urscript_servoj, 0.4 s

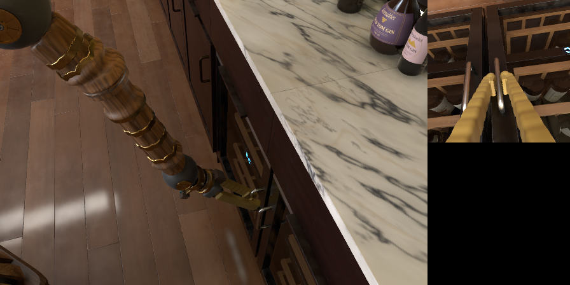R joints -45 59 103 0 -24 0, 770 745 513, 47 47 -74, -71 71 0, 10. Camera 976 161 1530, -32 55 -77, 87 49 -1
servoj([-0.7819, 1.0277, 1.7927, 0.0011, -0.4117, -0.0054])
rq_move(237)

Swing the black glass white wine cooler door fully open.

servoj([-0.7858, 1.0218, 1.8127, 0.0357, -0.4259, -0.0210])
rq_move(254)
